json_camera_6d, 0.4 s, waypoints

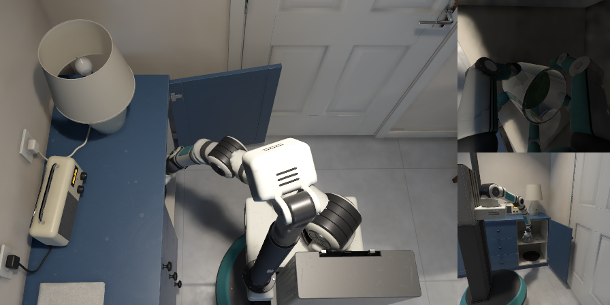R -338 122 1842, -62 40 67, -39 -90 18, 78, tips 0 -45 146, 50 -17 146, 30 42 146, -25 37 146, -51 -16 146. Camera 2237, 3 -40 -91
{"arm": {"position": [-0.338, 0.122, 1.842], "rotation": [-0.680, 0.149, -0.718, -0.388, -0.904, 0.180], "gripper": 0.078, "thumb": [0.000, -0.045, 0.146], "index": [0.050, -0.017, 0.146], "middle": [0.030, 0.042, 0.146], "ring": [-0.025, 0.037, 0.146], "little": [-0.051, -0.016, 0.146]}}

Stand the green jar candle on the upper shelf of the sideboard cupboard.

{"arm": {"position": [-0.336, 0.125, 1.845], "rotation": [-0.679, 0.150, -0.718, -0.389, -0.904, 0.180], "gripper": 0.066, "thumb": [0.000, -0.046, 0.146], "index": [0.050, -0.018, 0.146], "middle": [0.031, 0.041, 0.147], "ring": [-0.026, 0.037, 0.146], "little": [-0.052, -0.016, 0.146]}}
